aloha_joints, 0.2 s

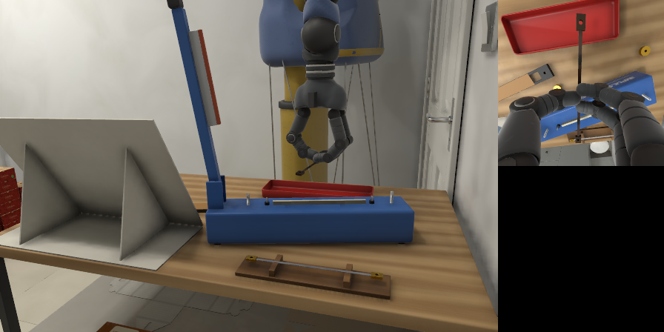R joints 24 107 -68 105 -45 4 90, 336 -845 135, 0 -1 -100, 100 7 0, 0, tips 0 -12 158, 15 2 159, -15 2 159. Torso joints 908. Base. Camera 693 -1597 356, -57 78 -27, 81 58 -4
[0.426, 1.874, -1.187, 1.833, -0.791, 0.078, 1.569, 0.00, 0.000, -0.012, 0.158, 0.015, 0.002, 0.159, -0.015, 0.002, 0.159, 0.908, 0.000, 0.000, 0.000]

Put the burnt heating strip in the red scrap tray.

[0.393, 1.888, -1.177, 1.877, -0.770, 0.061, 1.332, 0.00, 0.000, -0.010, 0.157, 0.015, 0.001, 0.159, -0.015, 0.001, 0.158, 0.908, 0.000, 0.000, 0.000]
